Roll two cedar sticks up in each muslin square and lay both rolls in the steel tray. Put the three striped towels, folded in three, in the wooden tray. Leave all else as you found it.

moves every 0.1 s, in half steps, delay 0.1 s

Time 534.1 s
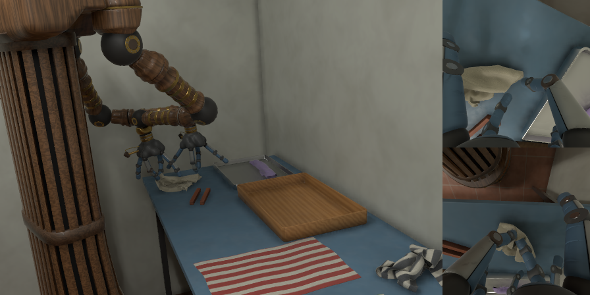C515 R412665753516599504543489589000t500490680i618500676m500510680r382500676e474579678 L456666779507600502517497598034t500527679i644500659m500473679r354500658e346593778

hold
hold
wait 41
L498506493498494499500
L493514489498490499500
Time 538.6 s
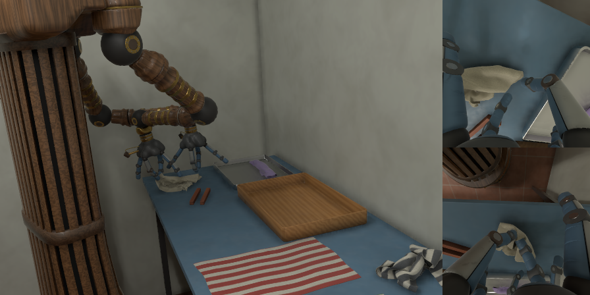C515 R412665753516599504543489590000t500490680i619500676m500510680r381500676e474579678 L456666779507600502517497598034t500527679i644500659m500473679r354500658e346593778

L492516488498490499500
L493514489497490500500
L494514488497488500500
L496516489498488499500
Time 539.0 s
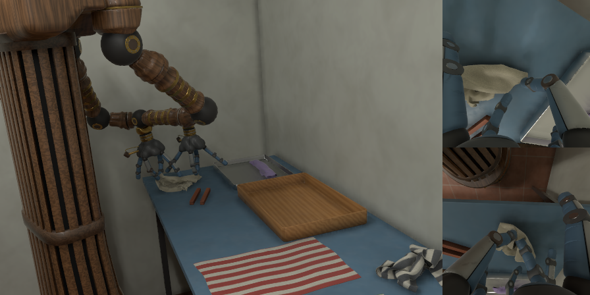C515 R411664753516599504543489590000t500490680i619500676m500510680r381500676e474579678 L454670777507600500509499600034t500527679i644500659m500473679r354500658e345596774

L495520491
L493522492500496500500
L497524495
L498524493
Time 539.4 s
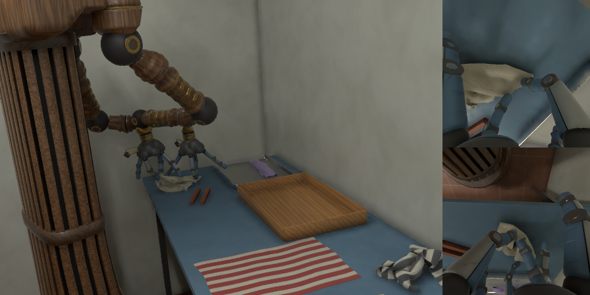C515 R412664753516599504543489589000t500490680i619500676m500510680r381500676e474579678 L453676775508600500503500600034t500527679i644500659m500473679r354500658e344598771

L499516494
hold
hold
L500504497t500498501i502500498m500503500
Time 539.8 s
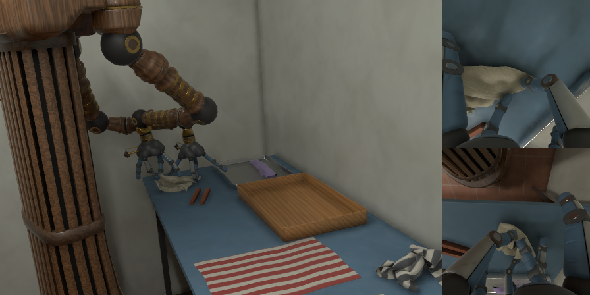C515 R411664753516599504543489590000t500490680i619500676m500510680r381500676e474579678 L453678775508600500503500600033t500526678i644500659m500473679r354500658e344599771

L498504499t500496500m500505500
L500504500t500496500
L500504500t500496500m500505500
L499504502t500497501m500504500
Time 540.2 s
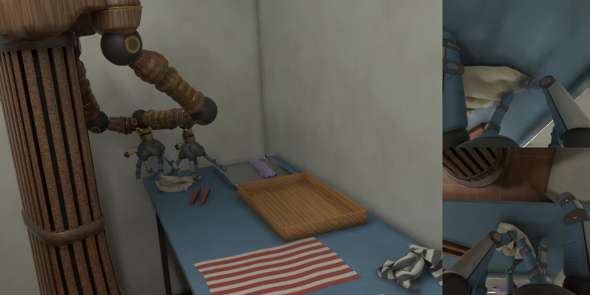C515 R412665753516599504543489590000t500490680i619500676m500510680r381500676e474579678 L453678776508600500503500600022t500520678i644500660m500479678r354500658e344599771

L499502502t500497501m500504500
Lt500497501m501504501
L500504500t500497501m501504501
L500504500t500496501m500505500
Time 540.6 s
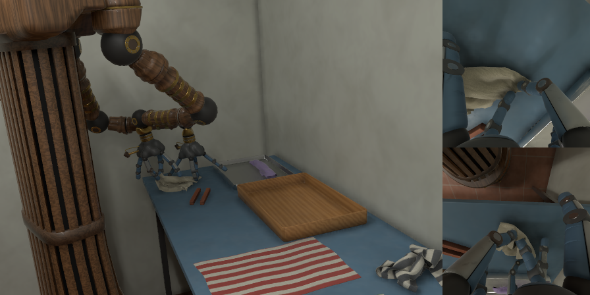C515 R412664753516599504543489589000t500490680i619500676m500510680r381500676e474579678 L453677777508600500503500600011t500515678i644500660m500484679r354500658e344598771

L499504502t500496501m500505500
L499504502t500496500m500505500
L499504502t500496500m500505500
Lt500496500m500505500
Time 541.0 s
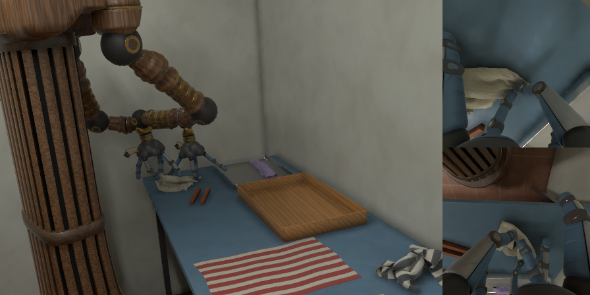C515 R412665753516599504543489590000t500490680i619500676m500510680r381500676e474579678 L453677778508600500503500600000t500509679i644500660m500490679r354500658e344598772

L499504502t500496500m500505501
Lt500495497i502500498m500508495
Lt500485492i499500501m500521487r503500503
Lt500478486i495500504m501531478r507500506
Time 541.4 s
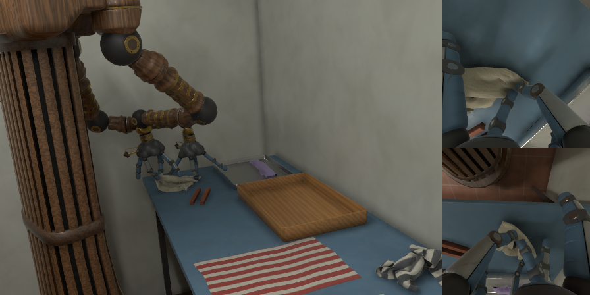C515 R411664753516599504543489589000t500490680i619500676m500510680r381500676e474579678 L453677778508600499503500600000t500508679i643500661m499491680r355500658e344598772

Lt500477486i492500506m501533477r509500508
Li491500507r510500508
Li492500506r508500506
Lt500478485i492500505r507500505
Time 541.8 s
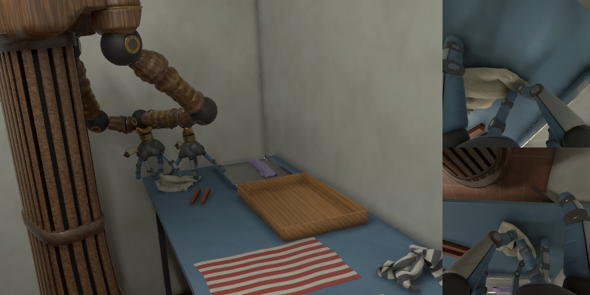C515 R411664753516599504543489590000t500490680i619500676m500510680r381500676e474579678 L453677778508600499503500600000t500508680i633500668m499490680r363500666e344598772

Li495500503r507500505
Li495500503
Li494500503
hold
Li495500503
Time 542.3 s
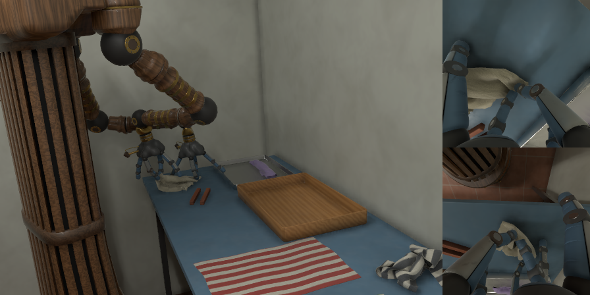C515 R412664753516599504543489589000t500490680i619500676m500510680r381500676e474579678 L453677778509600499503500600000t500507679i625500673m499490680r364500666e344598772

L498504499t500480487i494500503m501531479
L497496500t500481488m501530480r507500505
L497488500500500503500t500482489m501529481
L497484500i495500502m501528482
L496480499500500503500t500483489i496500502m501527482
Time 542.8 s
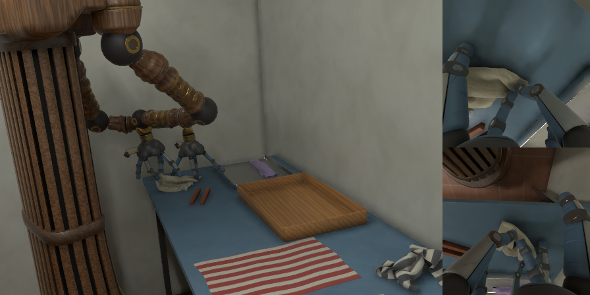C515 R412665753516599504543489589000t500490680i619500676m500510680r381500676e474579678 L453676778508600499503500600000t500507679i619500676m499490681r368500669e344598773

L497478500
L497480500500500503500t500483490m501526483
L497480500t500484490i499500500
L498482499500500503500
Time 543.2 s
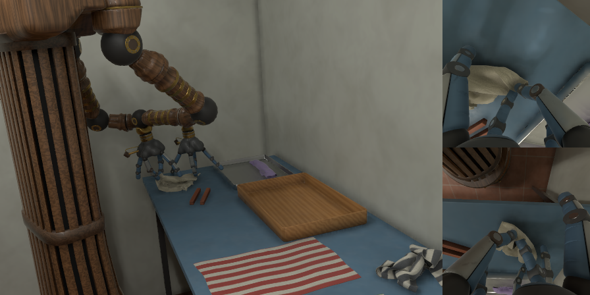C515 R412664753516599504543489590000t500490680i619500676m500510680r381500676e474579678 L452671779506600499503500600000t500507679i616500677m499490681r371500671e344596774

hold
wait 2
L498498499
Lm501525484
R501492496499496502500 L498492499500498500500t500485491
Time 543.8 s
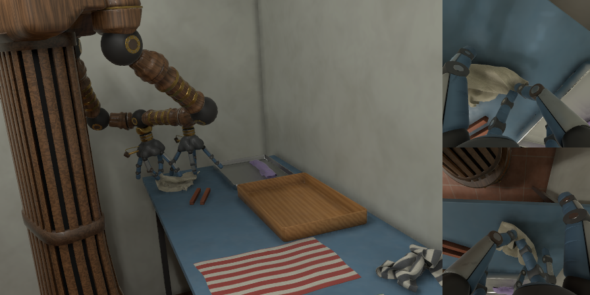C515 R412664753516599504543489590000t500490680i619500676m500510680r381500676e474579678 L452670779505600499503500600000t500507679i615500677m499490681r371500671e344596775

R501486493499492502500 L496482499500496500500m501524485
R502478491497490503500 L492472501500492503500
R503470487493486505500 L489464504500488503500
R504466488493484505500t500511494i499500500m500487492r501500500 L488458506500488503500t500486491m501523485
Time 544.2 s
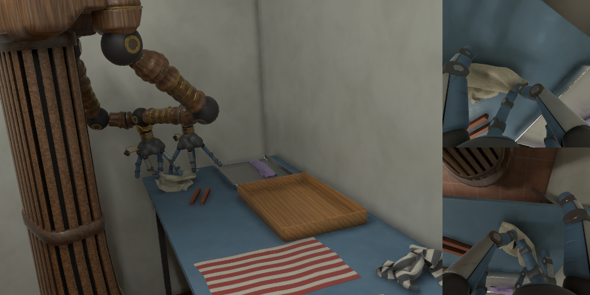C515 R412661751514599503537492592000t500490680i619500676m500510680r381500676e477577677 L451665780504600500498500600000t500507679i615500677m499490681r371500671e343595775

R503468487493484505500t500512493i498500501m500485491r502500501e519478502 L486458504501488506500e502486514
R503468487493484505500t500513493m500483490 L488460503499488504500m501523486
R503468487493482505500t500515492i498500501m500481489r502500501 L486462504499488504500
R504468485495482506500t500516491m500479487 L482462503499486504500t500486492
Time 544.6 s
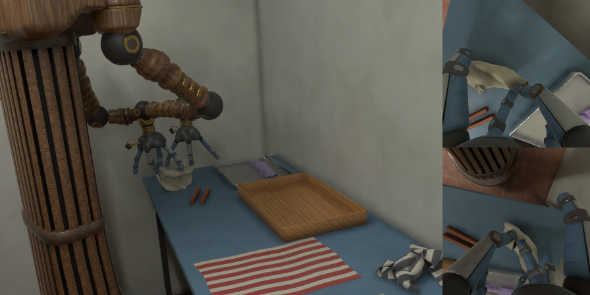C515 R412654749510599500525497597000t500491680i617500677m500510680r383500677e481573677 L448657782502600500489500599000t500508679i615500677m499490681r371500671e342593777

R506468487496484505500 L479462504500484503500
R504468488497486503500 L478464505502484501500
R503468487499484504500 L475466506500482500500
R504470488499484504500e521482496 L473466504499482502500e486490512
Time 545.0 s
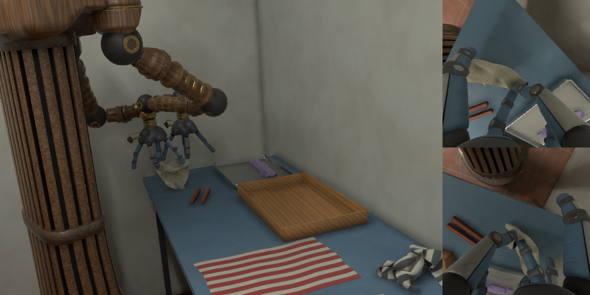C515 R413647746506600499512500599000t500491681i616500677m500510680r384500677e485570676 L443648783501600500476500597000t500508679i615500677m499490681r371500671e339594777

R504470488500486503500e520480498 L473468504499482502500e483474527
R504470488500486503500 L473468504499482502500e479468532
R506472487499484504500t500513493i499500500m500483490r501500500 L473468504500484500500e477466532
R506470487499484504500t500514492m500482489 L471468505500484500500e477462532
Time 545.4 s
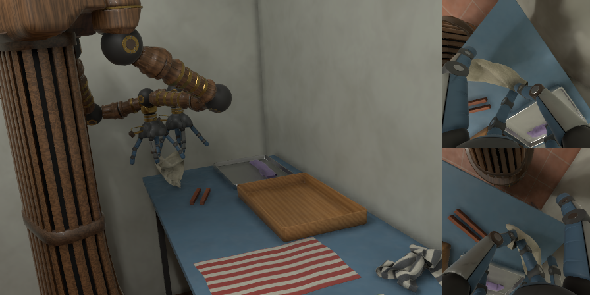C515 R414640744504600500500500600000t500491681i616500677m500510680r384500677e490566674 L437641785501600500463500593000t500508679i615500677m499490681r371500671e333588783

R504470488499486504500t500515491m500480488 L471468505499482502500e478462531
R504470488499486504500t500516490m500478486 L472468503499482502500e478460531
R506470489500484503500t500515491m500480488 L470470502499482502500e476460530
R506470489500484503500t500514492m500482489 L470468502499484502500e472458529
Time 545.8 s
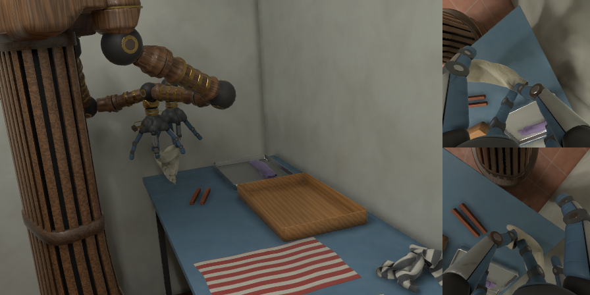C515 R415634742500600500488500599000t500491680i615500677m500510680r385500677e494563673 L431635786501600500450500587000t500508679i615500677m499490681r371500671e326579789

R504472488499486502500t500515491m500480488 L469470501499484502500e473456527
R505474491500488500500t500514492m500481489 L467472499500484500500e472454526
R505474491500488500500t500511494m500486492 L467472499500486500500e470454525
R505472491500488500500t500509495i501500500m500488494r499500500 L466472498499486502500e473468514
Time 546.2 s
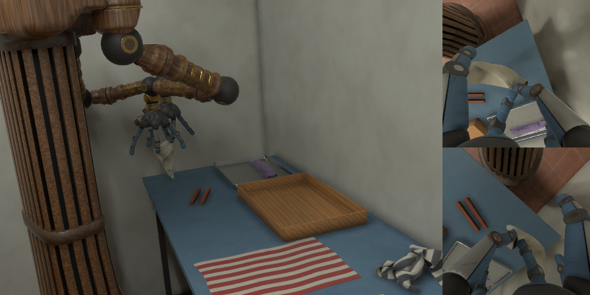C515 R417627740499600500476499597000t500491680i615500677m500510680r385500677e496559673 L423628787501600501439500579000t500508679i615500677m499490681r371500671e319569795

R505474491500488500500i502500499r498500499 L467472497497484500500e471472510
R502478491500490500500i502500499r498500499 L474476497497486500500e477468512
R502482494500492500500i502500499r498500499 L480482499500492500500e486470512
L488490496500496500500e494482508
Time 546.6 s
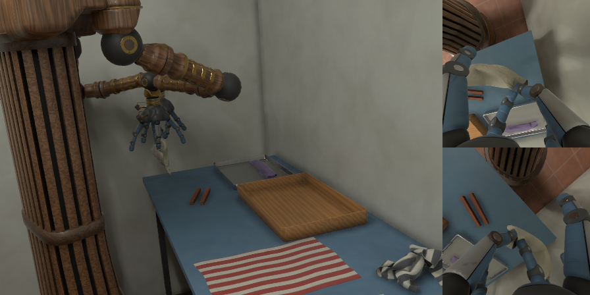C515 R417623739499600501469499595000t500491681i617500676m500510680r383500676e498556673 L417623787501600500431501573000t500508679i615500677m499490681r371500671e313563797

R501496496498498499500 L495496496
R500498497
R500498497500500500500r499500500
hold
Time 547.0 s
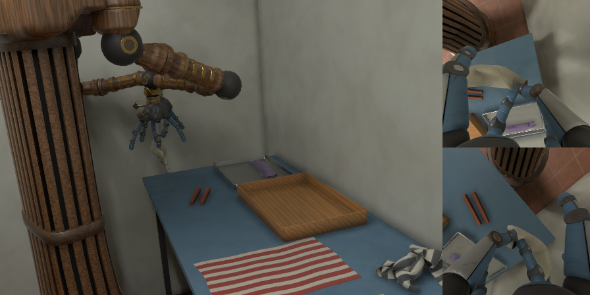C515 R418622739500600500467500595000t500491681i618500676m500510680r382500676e498556673 L416623787501600500431501572000t500508679i615500677m499490681r371500671e313562797

hold
hold
L501498496
hold
hold
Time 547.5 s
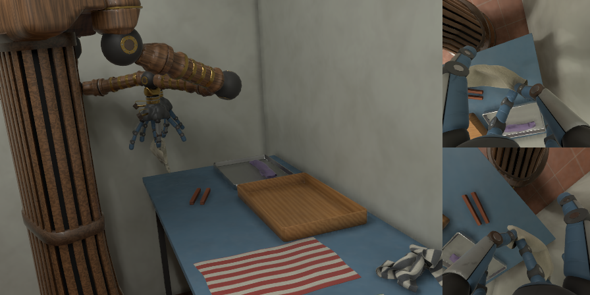C515 R418622739500600500468500595000t500491681i618500676m500510680r381500676e498556673 L416623787501600500431501572000t500508679i615500677m499490681r371500671e313562797

hold
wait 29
Le505518491
Le508540478
Le508550471
